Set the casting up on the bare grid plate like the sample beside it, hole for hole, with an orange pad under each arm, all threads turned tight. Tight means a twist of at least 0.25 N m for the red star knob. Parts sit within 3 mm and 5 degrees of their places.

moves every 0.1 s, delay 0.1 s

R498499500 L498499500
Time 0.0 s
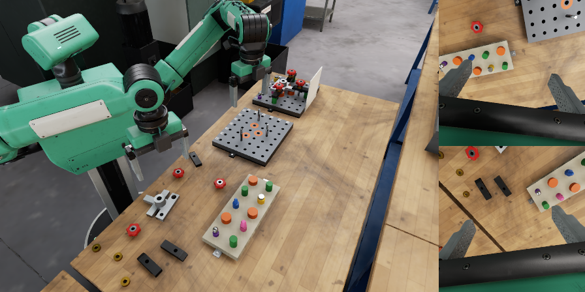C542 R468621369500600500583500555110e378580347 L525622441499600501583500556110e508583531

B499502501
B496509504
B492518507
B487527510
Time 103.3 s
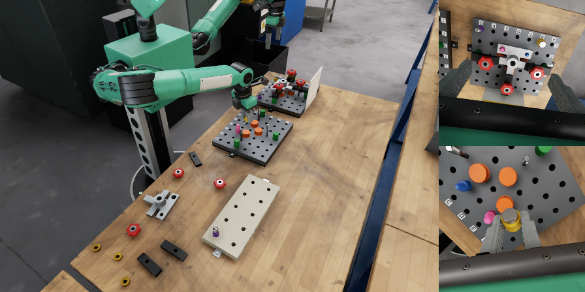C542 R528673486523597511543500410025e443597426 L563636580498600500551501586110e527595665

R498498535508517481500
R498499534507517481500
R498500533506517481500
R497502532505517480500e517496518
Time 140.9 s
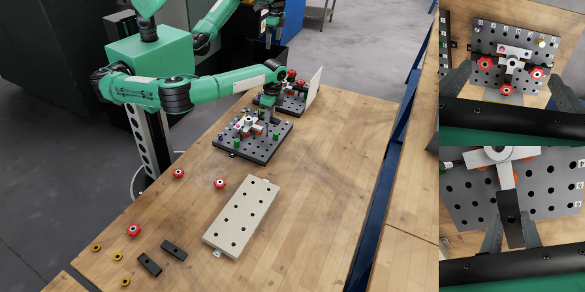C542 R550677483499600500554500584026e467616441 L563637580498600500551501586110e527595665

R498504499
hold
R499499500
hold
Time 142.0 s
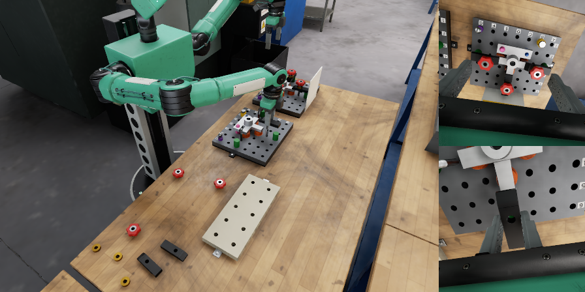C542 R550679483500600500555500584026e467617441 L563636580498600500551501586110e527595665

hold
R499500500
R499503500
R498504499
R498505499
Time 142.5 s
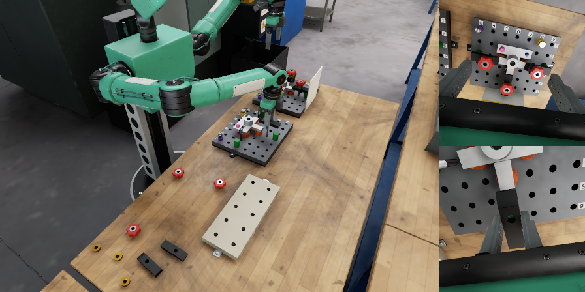C542 R550680483500600500555500584026e467618441 L563636580498600500551501586110e527595665

R499507500
R499509500
R498510500
R498511500
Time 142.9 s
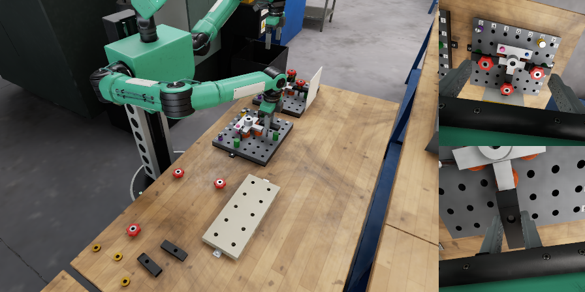C542 R550684483500600500555500584026e468620440 L563636580498600500551501586110e527595665

R498509500
R499506500
R499502500
hold
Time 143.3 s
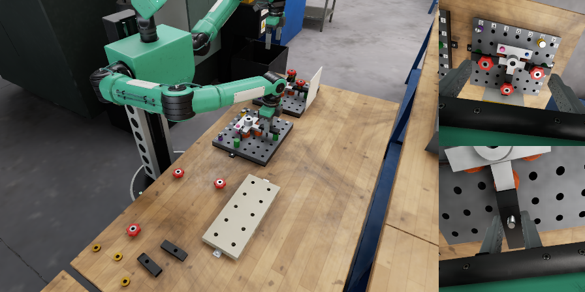C542 R550688483500600500555500584026e468622440 L563636580498600500551501586110e527595665

R498498500
hold
R498499500500500500510
R499499500500500500509
R499497500
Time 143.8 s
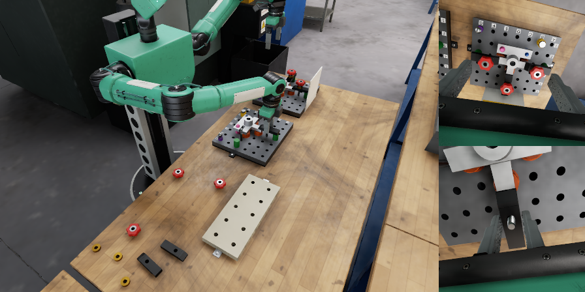C542 R550688483500600500555500584036e468622440 L563636580499600500551501586110e527595665

R498486500
R498473499
R495469495
R491472488500501500507
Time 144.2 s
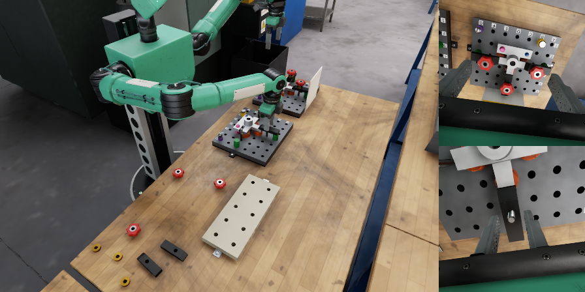C542 R550681483500600500555500584035e467617440 L563636580498600500551501586110e527595665

R482482474500505500500e482487481
R474492462500511500505
R470497455500518500500
R469498454500524500505
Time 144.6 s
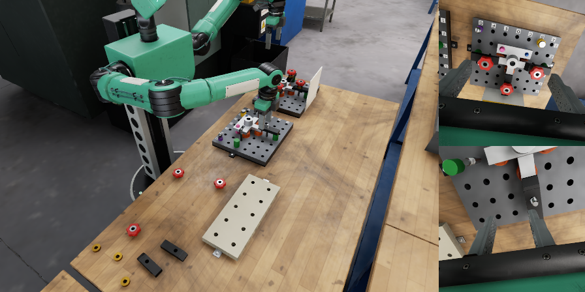C542 R541674470500600500564500577047e455613428 L563636580498600500551501586110e527595665

R469499454500530500500
R469499454500535500500
R470499455500537500500e465494477
R470499455500538500500e466493480
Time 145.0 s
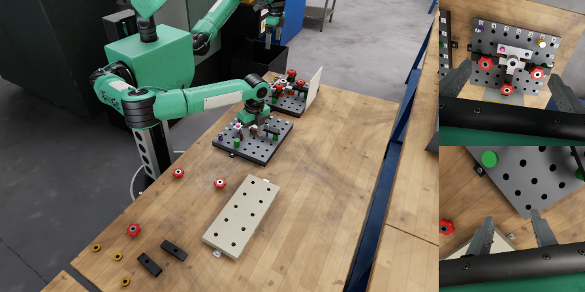C542 R527674451500600500592500538052e438611416 L563636580498600500551501586110e527595665

R470499455500537500500e465496481
R469499454500538500500e464498482
R469499454500538500500e465500484
R469499455500537500500e467499487
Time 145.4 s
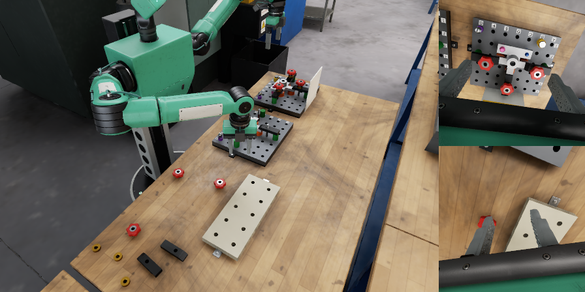C542 R513674431500600500598500481052e421609409 L563636580498600500551501586110e527595665

R470499456500537500500
R470499455500538500500
R470500455500538501500
R470499454500538500500
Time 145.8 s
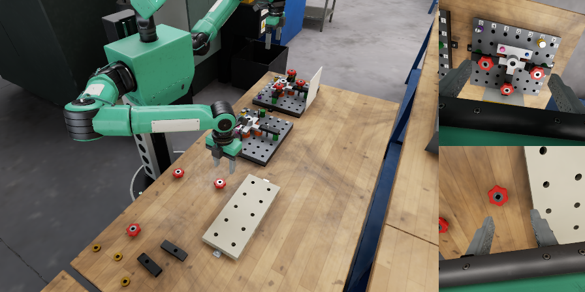C542 R500674411500600500572500430052e406610404 L563636580498600500551501586110e527595665

R469499455500537500500e471500495
R469500455500537500500e473500496
R470501455500538500500e475502497
R470504455500537500500
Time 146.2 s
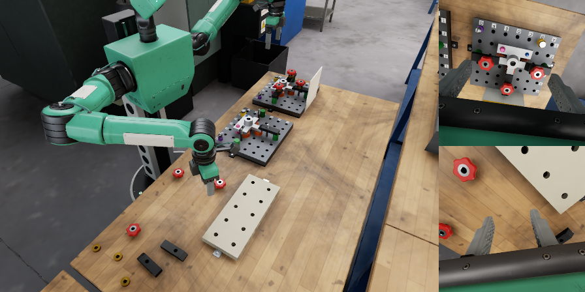C542 R486675392500600500521500402052e392610403 L563636580499600500551501586110e527595665

R470507455500537500500
R470510456500535501500
R471515458499530501500
R473521460499524500500
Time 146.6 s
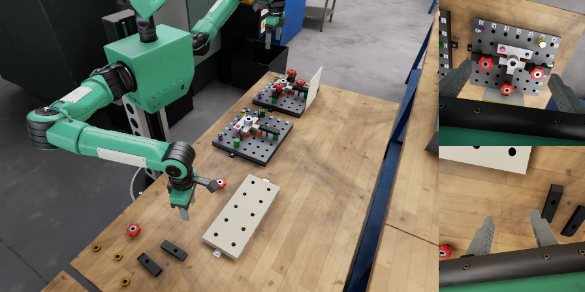C542 R472679372499600501467501406052e384614402 L563636580499600500551501586110e527595665

R478530466499516500500e496513497
R483536474500510500500e501513497
R490532485500505500500
R495525494
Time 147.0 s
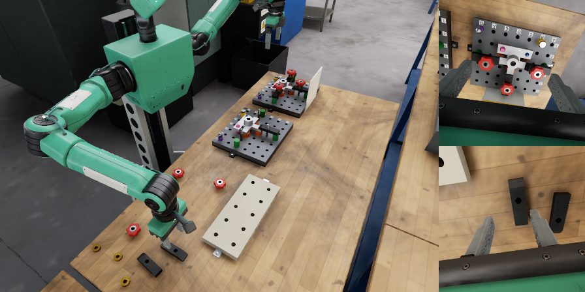C542 R463693359499600501446501416052e382620401 L563636580499600500551501586110e527595665

R498512499
hold
hold
R500499501
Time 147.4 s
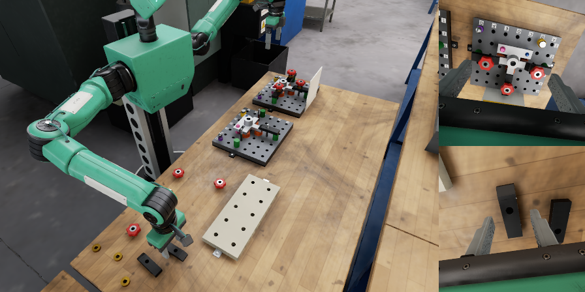C542 R462697358499600501446500416052e382622400 L563636580499600500551501586110e527595665

hold
hold
R500499502
hold
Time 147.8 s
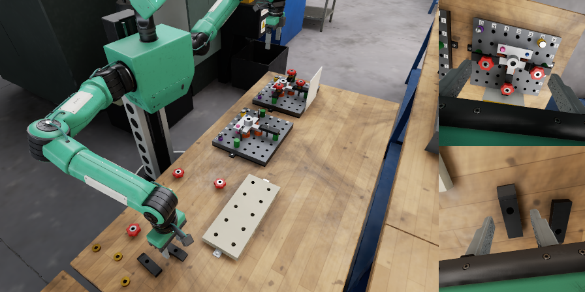C542 R463698358499600501446500416052e383622400 L563636580499600500551501586110e527595665

R500499501
hold
hold
hold
R499505501
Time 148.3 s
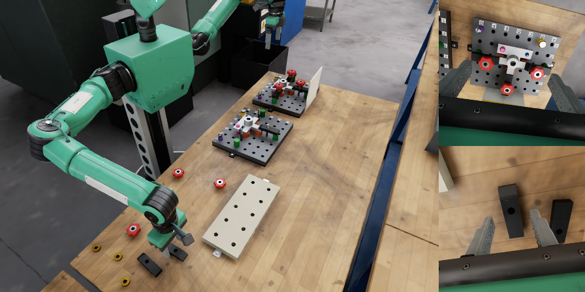C542 R463698358499600501446500416052e383622400 L563636580499600500551501586110e527595665

R499511501499500499487
R500512500
R499509500
R499507501
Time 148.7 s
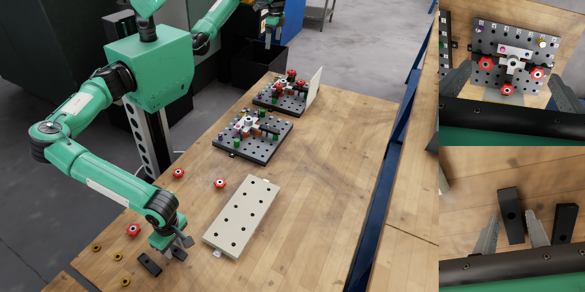C542 R463703358500600500446500416039e383623400 L563636580499600500551501586110e527595665

R499504501
R500501500
R500500500
R499499501500500500461
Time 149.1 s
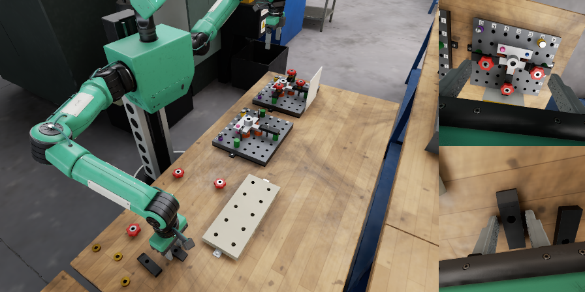C542 R463704358500600500446500416039e383624400 L563636580499600500551501586110e527595665

R499499501
hold
hold
hold
hold
